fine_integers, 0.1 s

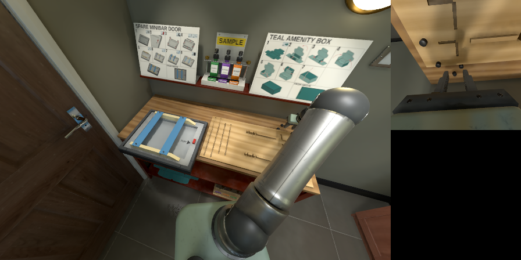R 520 -473 98, 38 -14 -92, 35 94 1, 34. Base. Camera 10 145 698, 65 -4 -75, -6 -100 0
51977,-47338,9795,4922,26869,-955,3408,0,0,0

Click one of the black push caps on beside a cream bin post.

52238,-51714,8851,4861,26605,-1034,3408,8,-6,-1
